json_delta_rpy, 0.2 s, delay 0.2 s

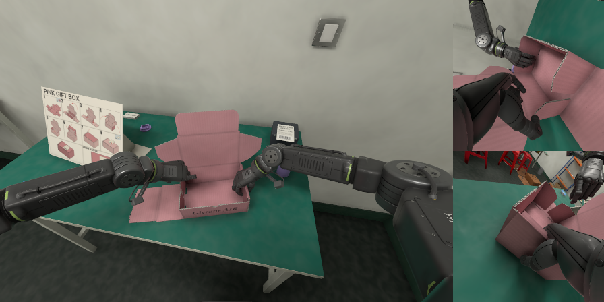R 486 -63 26, 2 -5 -100, -12 99 -5, 7, tips 13 31 104, 17 49 105, 3 52 104, -11 51 102, -24 50 91. L 494 154 104, 51 3 -86, -8 100 -2, 32, tips 13 -8 93, 13 -69 92, 5 -37 61, -9 -35 53, -18 -34 48. Base. Camera 134 0 602, 70 0 -71, 0 -100 0

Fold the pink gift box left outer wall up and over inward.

{"right": {"grip": 0.00}, "left": {"position": {"x": -8.1, "y": 25.6, "z": 3.9}, "rotation": {"roll": -5.0, "pitch": 11.4, "yaw": 2.4}}}
